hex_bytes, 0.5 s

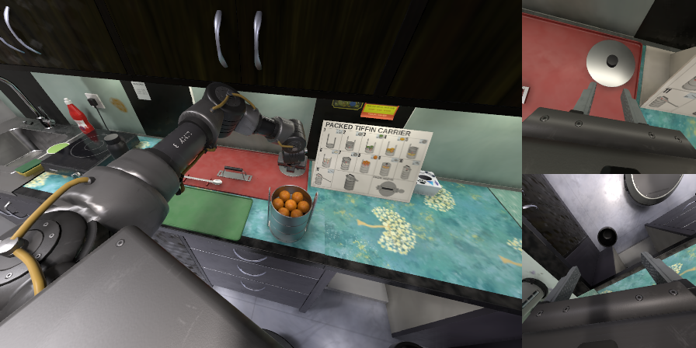R 605 336 -108, 0 100 0, -84 0 54, 110. L 138 566 635, 14 81 57, 97 1 -24, 45. Base. Head 33 44. Camera 664, 0 69 72, 100 0 0

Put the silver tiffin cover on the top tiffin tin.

80080080080080080000093B7C5A5670F89C94F96F800800800800800
